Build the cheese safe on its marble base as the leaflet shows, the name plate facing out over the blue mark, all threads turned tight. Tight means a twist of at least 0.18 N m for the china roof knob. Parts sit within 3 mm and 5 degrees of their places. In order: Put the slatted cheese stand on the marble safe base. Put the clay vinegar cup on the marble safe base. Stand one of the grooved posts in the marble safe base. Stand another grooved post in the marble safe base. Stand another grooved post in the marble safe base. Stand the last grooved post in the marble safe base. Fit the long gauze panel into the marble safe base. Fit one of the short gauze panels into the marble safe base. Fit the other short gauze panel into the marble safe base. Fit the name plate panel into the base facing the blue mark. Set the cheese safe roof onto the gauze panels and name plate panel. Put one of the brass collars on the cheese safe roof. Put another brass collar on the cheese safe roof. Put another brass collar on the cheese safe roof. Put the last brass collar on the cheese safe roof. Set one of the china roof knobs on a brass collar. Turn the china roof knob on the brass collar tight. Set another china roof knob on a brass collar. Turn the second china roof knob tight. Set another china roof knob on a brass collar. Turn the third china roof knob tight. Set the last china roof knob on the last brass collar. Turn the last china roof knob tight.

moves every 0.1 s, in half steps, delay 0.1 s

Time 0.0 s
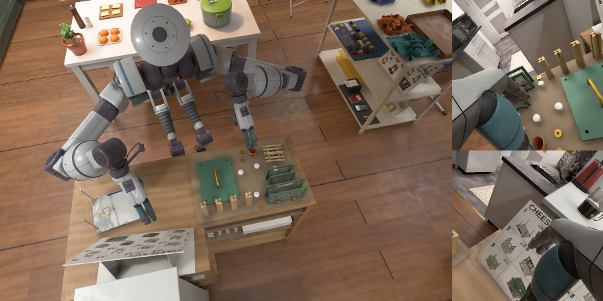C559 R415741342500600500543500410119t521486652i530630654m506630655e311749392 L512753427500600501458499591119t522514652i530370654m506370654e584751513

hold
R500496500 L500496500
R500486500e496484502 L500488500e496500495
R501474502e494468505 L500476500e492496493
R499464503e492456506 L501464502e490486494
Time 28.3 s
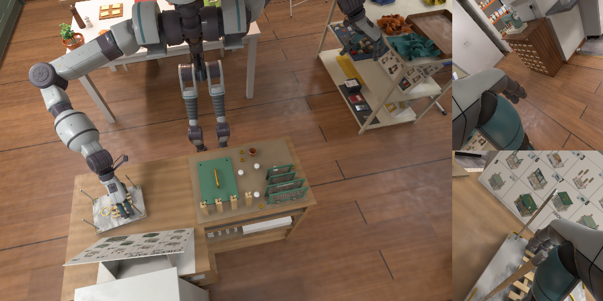C559 R373795363499600497536497407098t522500653i534619655m508619654e298700474 L648703496500600500404500528119t522514652i530370654m506370654e592645616

R500472500t500491500i500503501m500506500
R502466499t499490500i500508500m500509500
R503472501m501506500
R501482502i500505499
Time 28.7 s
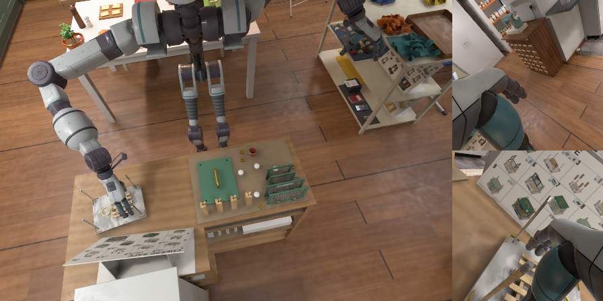C559 R373790363499600496536497407113t522491653i534624655m508625654e298699475 L647703496500600500404500528119t522514652i530370654m506370654e592645616

R500494500i500501500
hold
hold
R503474501t500503500i500498500m500498500
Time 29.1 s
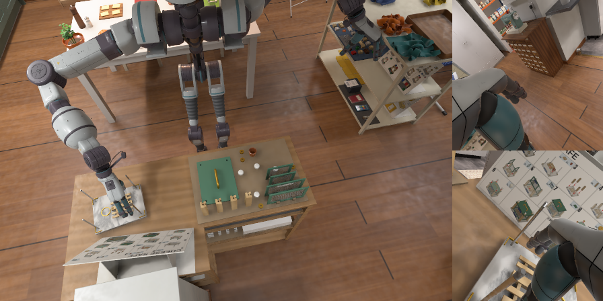C559 R373788363499600496536497407118t521489653i534628654m509627654e297698476 L648703496500600500404500528119t522514652i530370654m506370654e592645617

R504446503t500507500i500495500m500494500
R506414504t500510500i500492500m500491500
R506394504t500510500i500491500m500490500e490464511
R509378505t500510500i500490500m500490500
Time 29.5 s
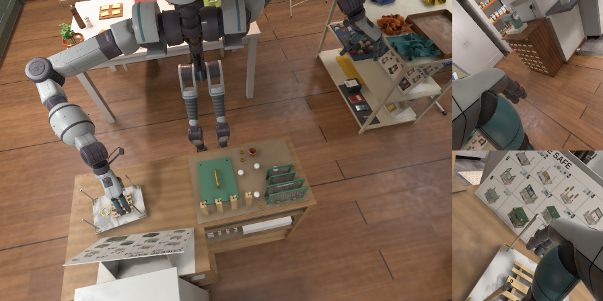C559 R374778363499600496536497407105t522496653i534622655m509622654e296695478 L647703496500600500404500528119t522514652i530370654m506370654e592645616

R517380507t500510500i500490500m500489500
R551416522t500511500i500489500m500489500
R589458537503498501500t500511500i500489500m500489500
R614494547t500512500i500489500m500489500e519508457
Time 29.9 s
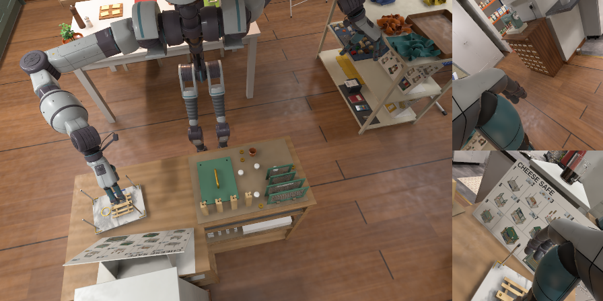C559 R379755366499600496536497407079t522508653i534609655m509608654e295689479 L647703496500600500404500528119t522514652i530370654m506370654e592645616

R619512549502498499500t500510500i500490500m500489500e527512449
R619522549t500501500i500499500m500499500e531520445
R617526550502498499500t500504500i500498500m500498500e534528441
R616528551t500499500i500497500m500498500e545528432
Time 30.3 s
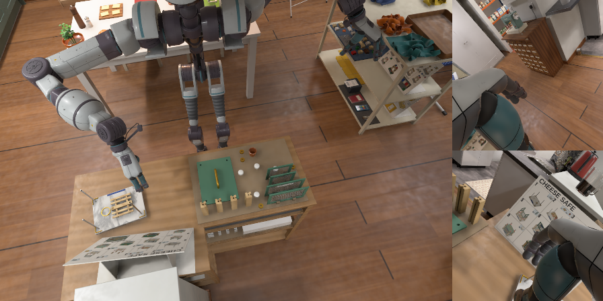C559 R404756376499600497537498407056t522520653i534597655m509596654e300692469 L648703496500600500404500528119t522514652i530370654m506370654e592645616

R616528553t500499500i500499500m500499500
R617526550500496500500t500503500i500497500m500498500
R617526550t500501500
R617526550502498499500t500502500i500498500e576542423
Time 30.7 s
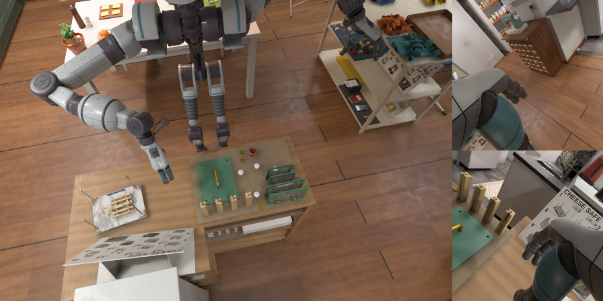C559 R428761387499600497538498408056t522520653i534596655m509596654e310700455 L647703496500600500404500528119t522514652i530370654m506370654e592645616

R617526550502498499500t500505500i500497500m500497500e584540421
R617528550t500501500i500499500m500499500e592544424
R616530553i500501500e599548430
R617526550500498500500i500501500m500501500e606548435
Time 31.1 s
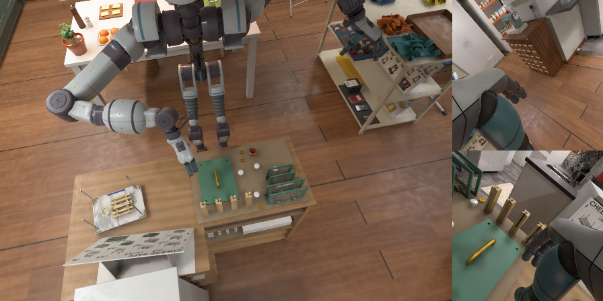C559 R453767398500600498539499408048t522524653i534593655m509593654e327709438 L647703496500600500404500528119t522514652i530370654m506370654e592645616

R617526550t500499500e613548439
R617528550502498499500e618548445
R616526551e620546455
R616526551500496500500e624546462
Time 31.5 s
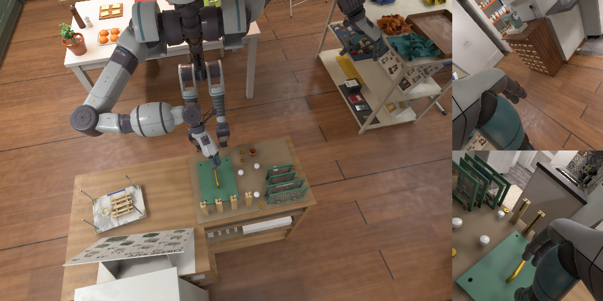C559 R479773408500600499540499408051t522522653i534594655m509594654e351719425 L648703496500600500404500528119t522514652i530370654m506370654e592645616

R617526550e627542469
R616530553e629542478
R615524549500498500500e627536487
R608526548e618534496
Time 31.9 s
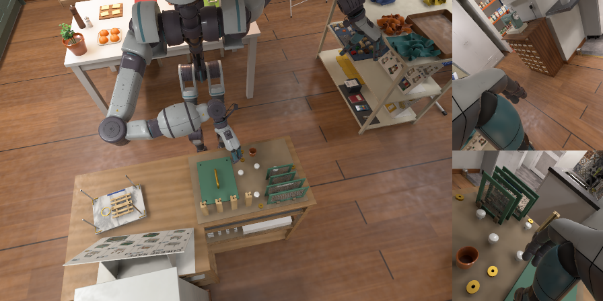C559 R503778419500600499541500409051t522522653i534594655m509594654e379728418 L647703496500600500404500528119t522514652i530370654m506370654e592645616

R598522542e605528500
R574518533499498498500e580522504
R549510523e551514504
R523504511e523506502
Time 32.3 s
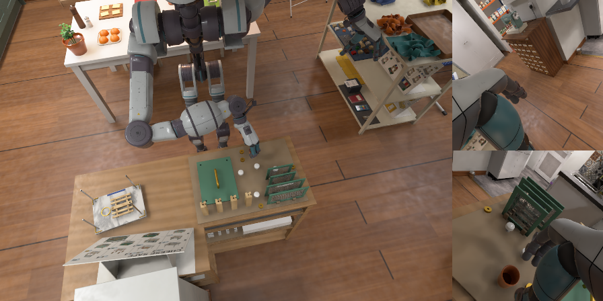C559 R524783428499600500543500410051t522522653i534594655m509594654e402734418 L648703496500600500404500528119t522514652i530370654m506370654e592645616

hold
hold
R499500498
R500502500
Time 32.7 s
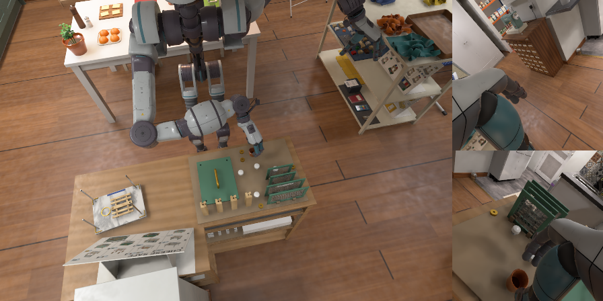C559 R527784429500600500543500410051t522522653i534594655m509594654e405735418 L647703496500600500404500528119t522514652i530370654m506370654e592645616

R500516500
R500528500
R499536498
R499534498
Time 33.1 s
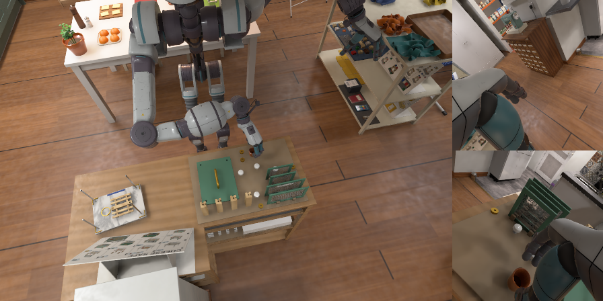C559 R527787429500600500543500410051t522522653i534594655m509594654e404737419 L648703496500600500404500528119t522514652i530370654m506370654e592645617

R500530500
R498522501e496506502
R500510500e497500499
R500502500e498498501
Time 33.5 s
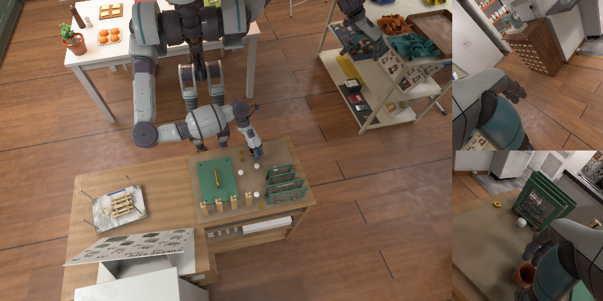C559 R527793429500600500543500410051t522522653i534594655m509594654e404740420 L648703496500600500404500528119t522514652i530370654m506370654e592645616

Re498500501
hold
Rt500501500i500498500m500498500
Rt500505500i500495500m500495500
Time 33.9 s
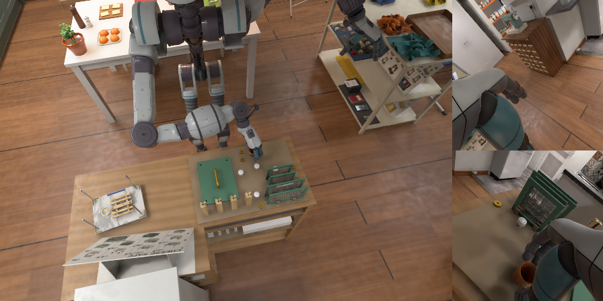C559 R527794429500600500543500410051t522522653i534594655m509594654e404739420 L648703496500600500404500528119t522514652i530370654m506370654e592645616

Ri500495500
Rt500504500i500495500m500495500
Rt500504500i500495500m500495500
Ri500495500m500495500
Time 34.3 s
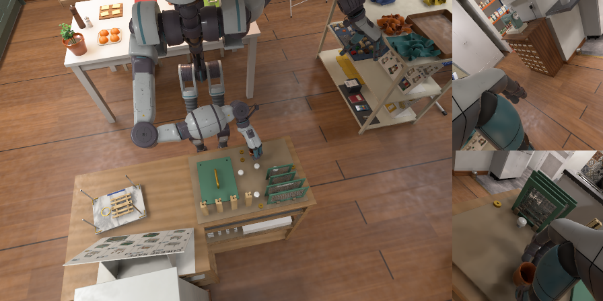C559 R527794429500600500543500410041t522527653i534589655m509589654e403739420 L648703496500600500404500528119t522514652i530370654m506370654e592645617

Rt500504500i500494500m500495500
Rt500504500i500494500m500495500
Rt500501500i500499500m500499500
Rt500505499i499498499m500499499
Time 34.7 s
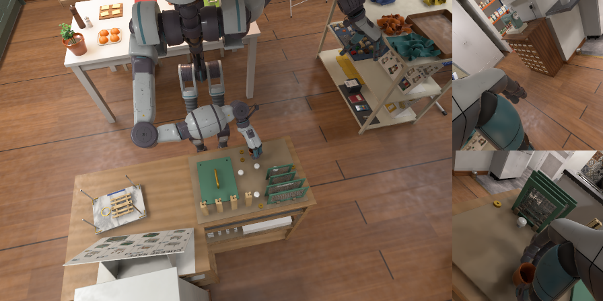C559 R527793429500600500543500410034t522529653i534583655m509584655e404739420 L648703496500600500404500528119t522514652i530370654m506370654e592645617

Rt500510498i499497498m500497498
Rt501511497i499495498
Rt501511498i499494499m500495499
hold
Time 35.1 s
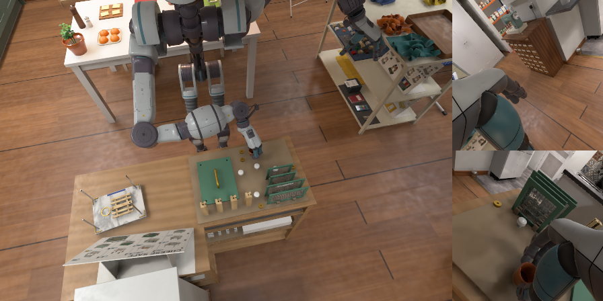C559 R527794429500600500543500410032t521530653i534583654m509584654e404739420 L648703496500600500404500528119t522514652i530370654m506370654e592645616

hold
hold
hold
R494476496
R480452492
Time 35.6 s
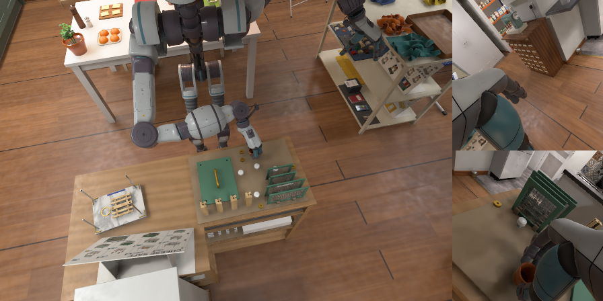C559 R527794429500600500543500410032t521530653i533583655m509583655e404739420 L648703496500600500404500528119t522514652i530370654m506370654e592645617

R447448477500502500500e447468486
R411462463500506500500e409466491
R387468450500508500500e383464497
R380472449503506501500e374464506
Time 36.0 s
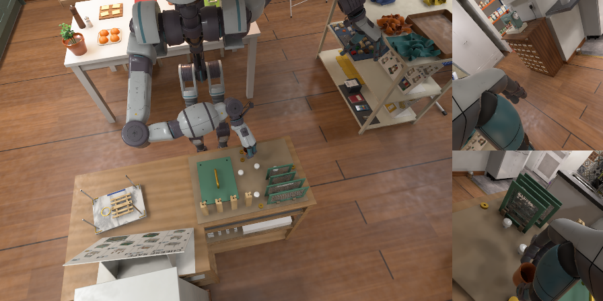C559 R516784425500600499541499409032t521530653i533583655m509583655e393734418 L648703496500600500404500528119t522514652i530370654m506370654e592645617

R379472447503506501500e372462515
R380470449501508502500e374460523
R380472449501508502500e377458531
R381474451500506500500e379456539
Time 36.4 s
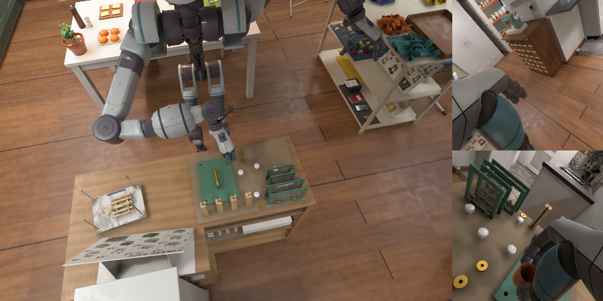C559 R491778414500600500537500407032t521530653i533583655m509583655e365726421 L647703496500600500404500528119t522514652i530370654m506370654e592645617

R380472449500506500500e381452544
R379474447501508502500e388452552
R379474447501508502500e393452559
R379472447500508500500e398450565
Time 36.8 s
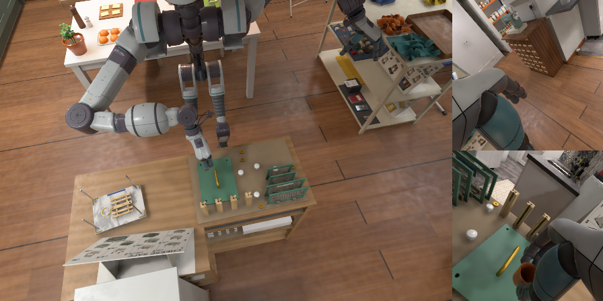C559 R465773403500600500532500405032t521530653i533583655m509583655e340716431 L647703496500600500404500528119t522514652i530370654m506370654e592645617

R381474451500508500500e404452569
R380472449500506500500e413454573
R379472447501506502500e419452572
R379474447501508502500e428456572
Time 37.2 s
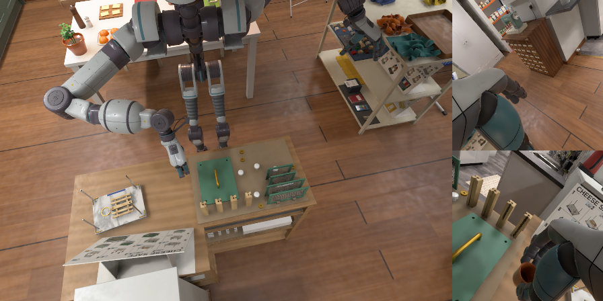C559 R439767392500600500527500404032t521530653i533583655m509583655e319706446 L648703496500600500404500528119t522514652i530370654m506370654e592645617

R380472449500508500500e437460573
R380474449498508501500e444464572
R380474449498508501500e451466568
R380472449500506500500e461466561
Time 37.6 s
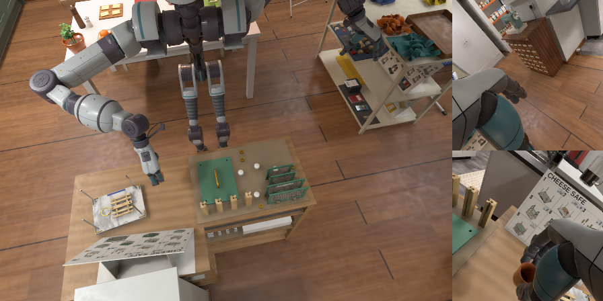C559 R413761381499600500522500402032t521530653i533583655m509583655e305697461 L648703496500600500404500528119t522514652i530370654m506370654e592645617

R380474449500506500500
R380480449500508500500
R380496449498508501500
R380514449498506501500
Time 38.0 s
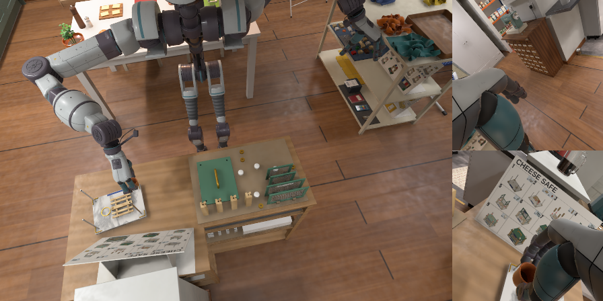C559 R388756370499600500517500401032t521530653i533583655m509583655e297691474 L648703496500600500404500528119t522514652i530370654m506370654e592645617

R380526449500506500500
R382534448500508500500e493494517
R390548451498508501500
R404562458498506501500
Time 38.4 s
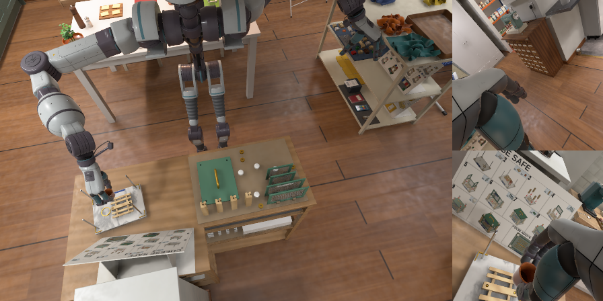C559 R362761360499600501512501401032t521530653i533583655m509583655e295690480 L647703496500600500404500528119t522514652i530370654m506370654e592645617

R437586475
R472598487498502501500t502510498m499495498
R494588496
R500562500
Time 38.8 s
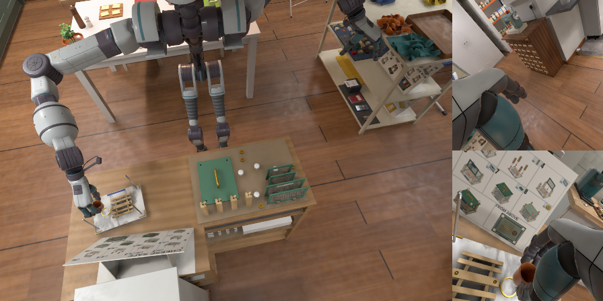C559 R347777353500600500509500400032t521530653i533583655m509583654e295694479 L647703496500600500404500528119t522514652i530370654m506370654e592645617

R503532501
hold
hold
R501500502
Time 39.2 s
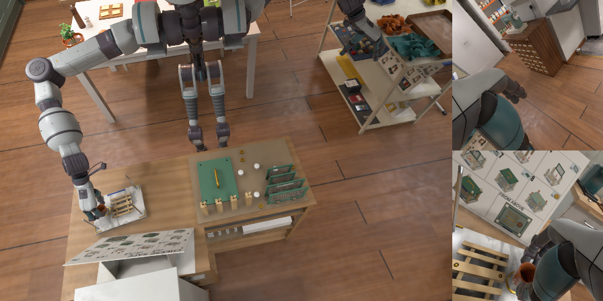C559 R347786353499600500509500400032t522530653i533583655m508583654e296697478 L648703496500600500404500528119t522514652i530370654m506370654e592645617

R501502502
R501508502
R501516502
R500518500499500498500
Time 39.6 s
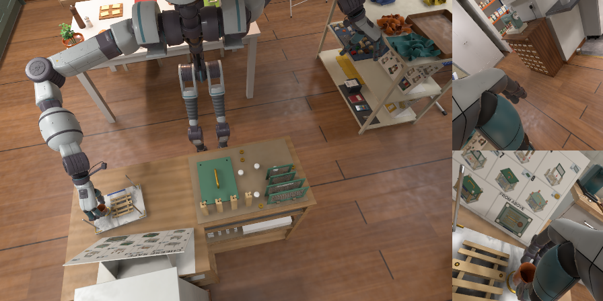C559 R347786353499600500509500400032t522530653i533583655m508583654e296697478 L648703496500600500404500528119t522514652i530370654m506370654e592645617

R500516500
R500514500
R500512500e502498495
R500508500
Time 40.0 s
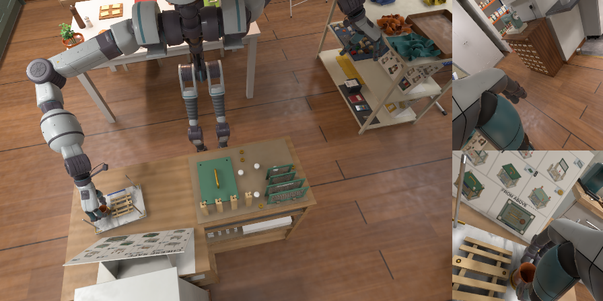C559 R348790354500600499509499400032t522530653i533583655m508583654e297698478 L647703496500600500404500528119t522514652i530370654m506370654e592645616

hold
hold
hold
R500502500t500505499i500497499m500498499
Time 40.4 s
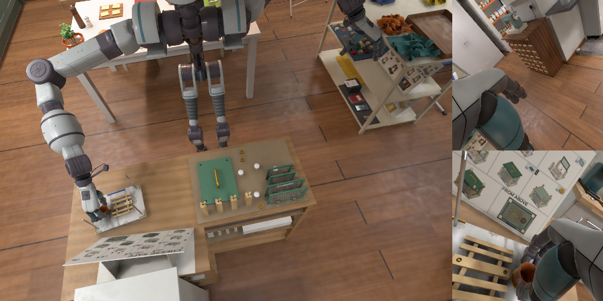C559 R348791353500600499509499400032t522530653i533583655m508583654e297697477 L648703496500600500404500528119t522514652i530370654m506370654e592645616

Rt499500500i500499500m500499500
Rt500499500i500501500m500501500
hold
Rt501499500i500501500m500501500
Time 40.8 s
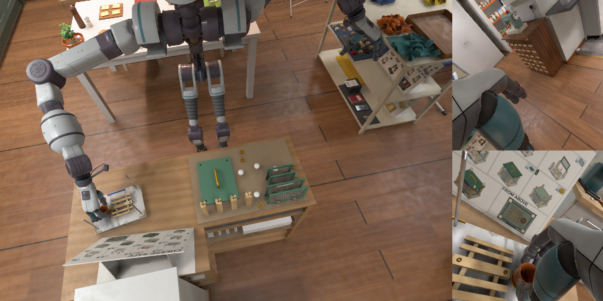C559 R348791353500600499509499400035t521529653i534584655m508584654e297698477 L648703496500600500404500528119t522514652i530370654m506370654e592645617

R500498500i500502500m500502500
R500474500t500495500i500506500m500506500
R500444500t500492500i500509500m500509500
R500410500t499494500
R504388500
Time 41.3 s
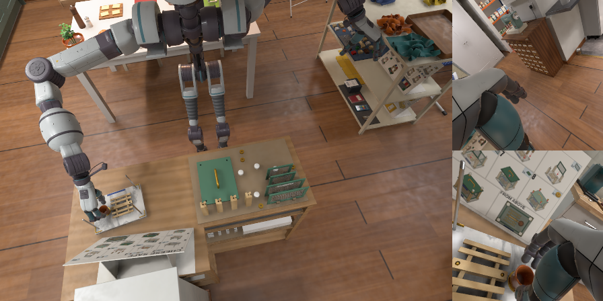C559 R347786353500600499509499400045t522524653i534590655m508590654e296696478 L647703495500600500404500528119t522514652i530370654m506370654e592645616

R516378501502506499500
R538386500502514499500m501501500e501474493
R579420497502526499500e514488464
R614452496502538499500e531506432
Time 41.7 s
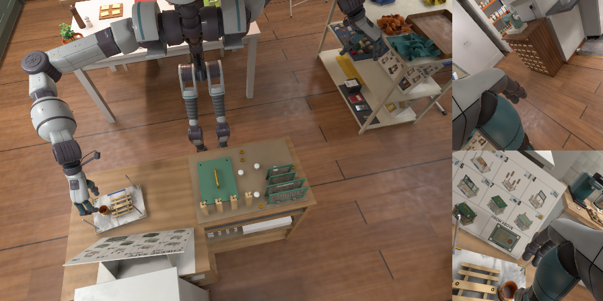C559 R351762354500600499504499400052t521521653i534594655m509594654e294690481 L647703496500600500404500528119t522514652i530370654m506370654e592645616

R633480495503544501500e547520408
R637484494501546502500t500501500e560522395
R637490494501548502500e577524383
R638494496501548502500e590526379
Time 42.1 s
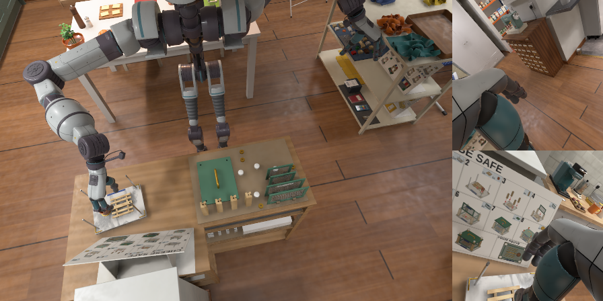C559 R376754353501600500474500403052t521521653i534594655m509594654e303693464 L648703496500600500404500528119t522514652i530370654m506370654e592645616

R638498496501546502500e604526379
R638504496501546502500e616528382
R638514496501548502500e628532387
R638520496501548502500e639534397
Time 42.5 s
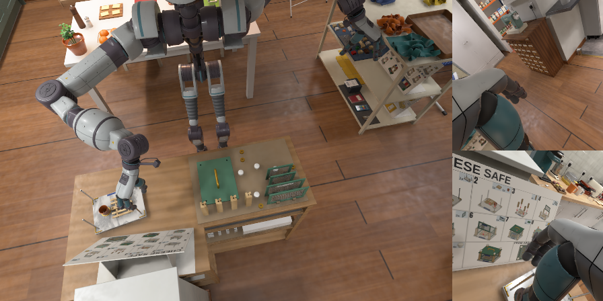C559 R404754352501600500443501418052t521522653i534594655m509594654e323698440 L647703496500600500404500528119t522514652i530370654m506370654e592645616

R636522496501546502500e645524405
R637524498501546502500e650486410
R637524498503546501500e655452416
R635516495501546502500e659434430
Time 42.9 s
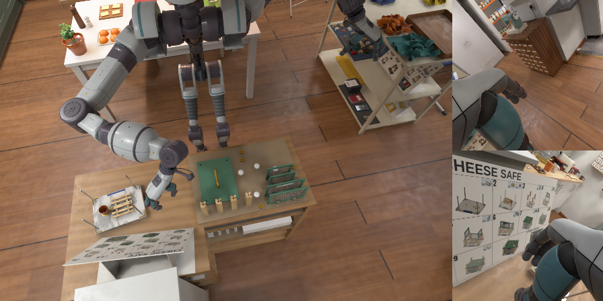C559 R433759352502600500418501442052t521522653i534594655m509594654e352702419 L647703496500600500404500528119t522514652i530370654m506370654e592645616

R625518497501542502500e655438445
R612518497501538502500e639446462
R583512498500530500500e609460476
R557506499500520500500e577470489
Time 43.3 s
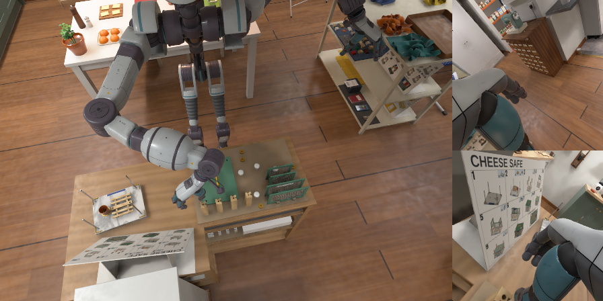C559 R459763351501600500404501471052t521522653i534594655m509594654e384689407 L648703496500600500404500528119t522514652i530370654m506370654e592645616

R529502499500510500500e540482496
R509500500
hold
hold
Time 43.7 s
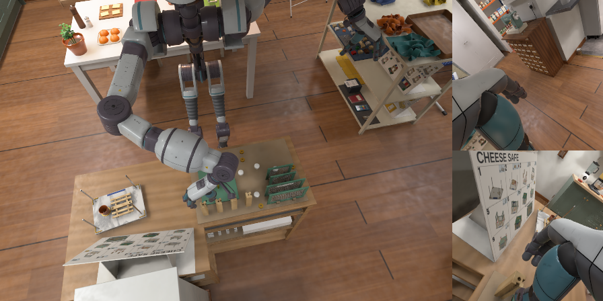C559 R467764351500600500402500480052t521522653i534594655m509594654e395685405 L648703496500600500404500528119t522514652i530370654m506370654e592645616

hold
hold
R502518499t500503500i500496500m500497500e504494500
R501534497502500499500t500505500i500494500m500495500e511490499
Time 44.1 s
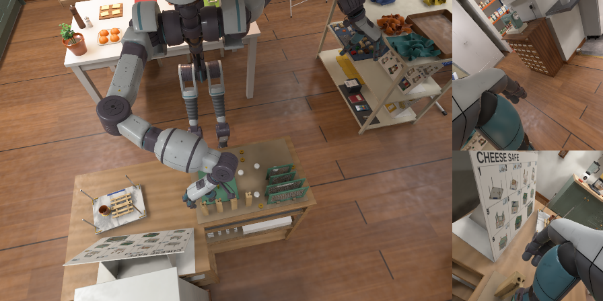C559 R467764350501600500402501480051t521522653i534594655m509594654e395685405 L648703496500600500404500528119t522514652i530370654m506370654e592645617

R499542498i500494500e511500499
R500538500t500504500m500495500e507512501
R501534502t500502500m500499500e504516500
R500524500t500505499i500496499m500498499
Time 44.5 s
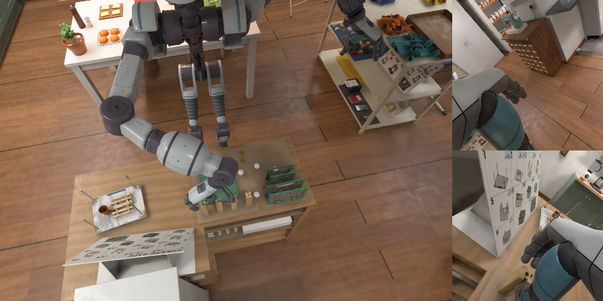C559 R467772350501600501402501480040t521527653i534588655m509588654e397686405 L648703496500600500404500528119t522514652i530370654m506370654e592645616

Rt500501500i500500499m500499500
R500502500t500502500i500499500
Rt500499501i500502501
hold
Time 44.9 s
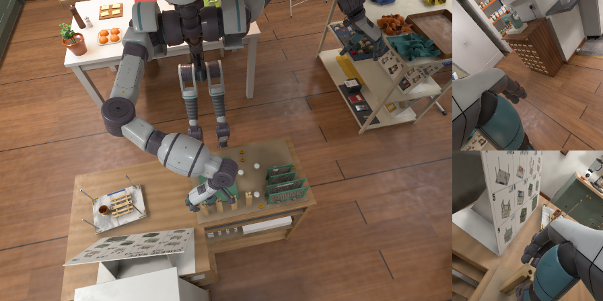C559 R467774350501600501402501480037t522529653i534586654m509587654e397687405 L648703496500600500404500528119t522514652i530370654m506370654e592645617

Rt500501500i500499500m500499500
Rt500505499i500494499m500495500
Rt500506499
Rt500505500i500495500m500495500
Ri500496500m500495500
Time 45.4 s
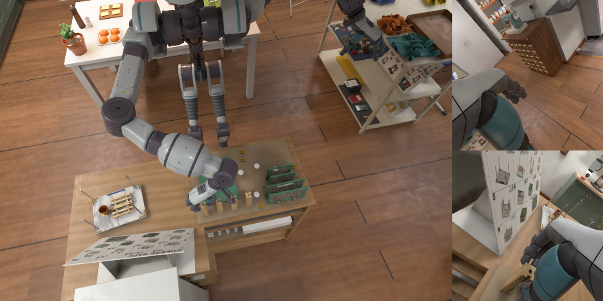C559 R467775350501600501402501480030t522533653i534582654m509583654e397687405 L648703496500600500404500528119t522514652i530370654m506370654e592645616

Rt500503500i500496500m500495500
Rt500504500i500495500m500495500
Rt500501500i500501500m499500500
Rt500506499i500499500m499498499
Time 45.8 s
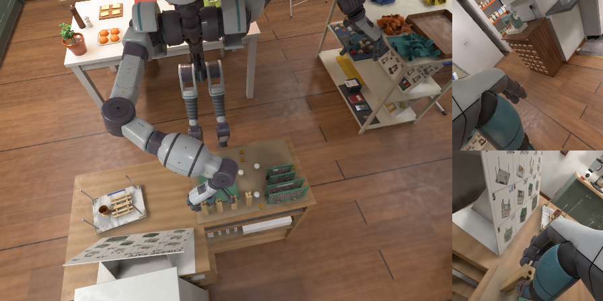C559 R467774350501600501402501480023t522535653i534578655m509578655e397687405 L648703496500600500404500528119t522514652i530370654m506370654e592645616

Rt501511497i499496499m500496498
Rt501514496i499493498m500494497
hold
Rt501513497i499492498m499492498
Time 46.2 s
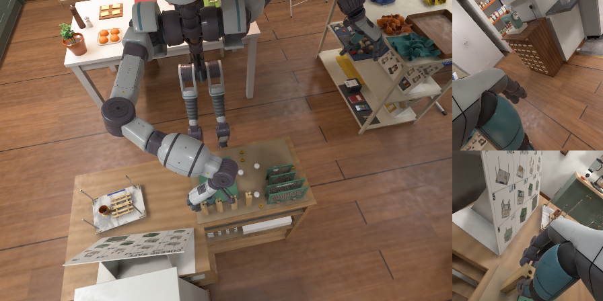C559 R467775350501600501402501480021t522537653i534579655m509579654e397687405 L648703496500600500404500528119t522514652i530370654m506370654e592645616

hold
hold
R500476500
R497448499500498500500e491452500
R479422499499486498500e468418502
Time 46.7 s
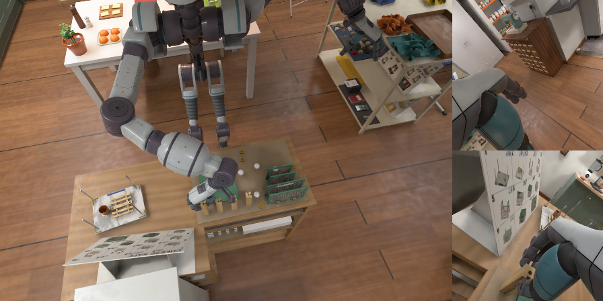C559 R467771350501600501402501480020t522537653i533578655m509577655e397687405 L648703496500600500404500528119t522514652i530370654m506370654e592645616

R456414501500472500500e434416510
R423426502502452499500e392426521
R401444501502438499500e361438534
R393454499502434499500e345462546
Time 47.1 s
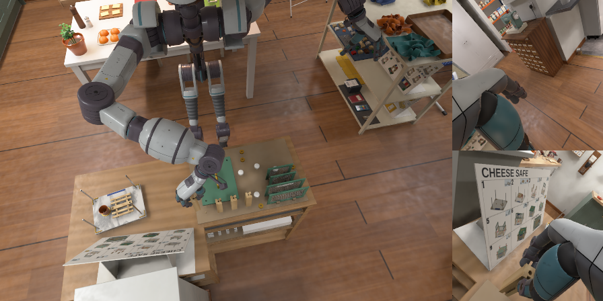C559 R456755350501600501411501455020t522537653i533578655m509577655e384670407 L648703496500600500404500528119t522514652i530370654m506370654e592645617

R395458500502434499500
R397454499499434498500
R395452500499430498500e344476587
R392452501499430498500e349484597
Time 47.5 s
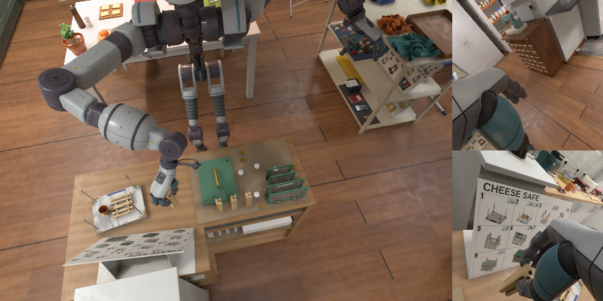C559 R434746350500600502443501418020t522537653i533578655m509577655e352663419 L647703495500600500404500528119t522514652i530370654m506370654e592645617

R389450500499430498500e358492606
R390458502501430497500e371510609
R392452497501432497500e389512607
R399462498501436497500e411514596
